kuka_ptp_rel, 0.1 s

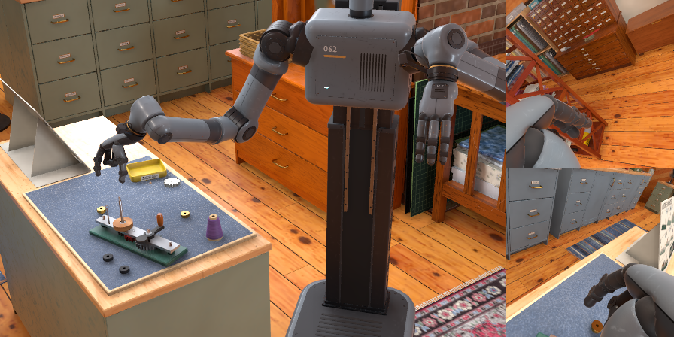R joints -3 23 29 106 -11 -95 88, 396 -636 192, 29 -7 -96, -38 -93 -5, 47, tips 17 4 123, 27 89 125, 6 44 75, -13 40 66. L joints 44 64 -19 128 59 -98 53, 564 218 442, 0 1 -100, -100 1 0, 96, tips 17 13 122, 29 -106 123, 6 -107 125, -18 -107 121. Torso joints 719. Base. Camera 1977 253 1094, -85 -26 -45, -27 96 -3

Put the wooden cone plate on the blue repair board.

R: PTP_REL {A1 2.87, A2 -1.33, A3 -1.11, A4 -1.83, A5 -3.85, A6 -3.09, A7 6.60}
L: PTP_REL {A1 0.07, A2 0.00, A3 0.03, A4 -0.03, A5 0.07, A6 -0.06, A7 -0.01}
